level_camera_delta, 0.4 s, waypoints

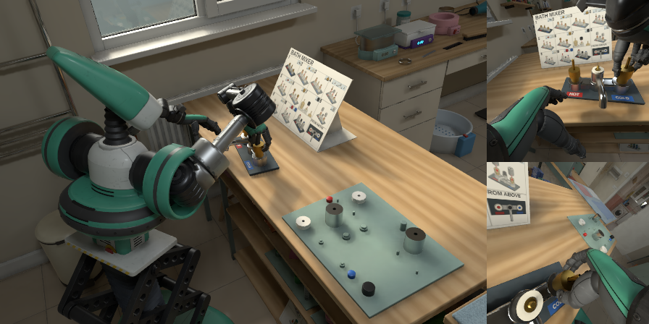R -23 838 1271, 0 100 1, 79 0 -61, 40, tips 16 19 125, 24 73 125, 6 74 125, -10 43 56, -22 42 51. L -217 853 1363, 36 89 -29, -70 5 -71, 96, tips 15 12 123, 21 -106 124, 4 -106 125, -13 -107 122, -28 -104 102. Base. Camera 927, -6 58 81, 100 10 0

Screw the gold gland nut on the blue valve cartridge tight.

R498500498500395501504t500498500i500502500m500502500r500496504l501497503 L500500500 B500500500
